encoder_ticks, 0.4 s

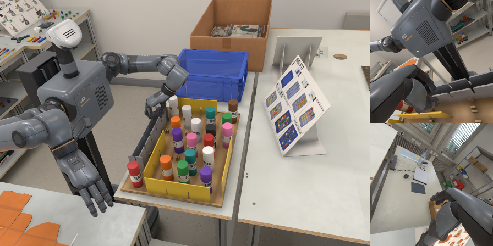R joints 72 119 -53 96 -84 77 -149, 482 -475 1229, -1 1 -100, 88 -48 -1, 96, tips 17 -13 122, 29 106 123, 6 107 125, -18 107 121. L joints 59 52 -35 117 128 -103 -66, 387 69 1070, -4 -3 -100, 87 49 -5, 16, tips 17 -30 124, 25 -62 125, 6 -62 124, -13 -40 67. Torso joints 652. Camera 957 -864 1895, -33 70 -63, 93 36 -8
2872,3403,1442,3145,1088,2928,347,96,17,-13,122,29,106,123,6,107,125,-18,107,121,2723,2635,1646,3379,3500,876,1297,16,17,-30,124,25,-62,125,6,-62,124,-13,-40,67,652

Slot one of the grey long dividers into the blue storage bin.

2870,3405,1437,3144,1087,2923,349,96,17,-13,122,29,106,124,6,107,125,-18,107,121,2798,2561,1487,3402,3498,880,1154,14,17,-32,124,25,-63,124,6,-62,125,-13,-40,66,653
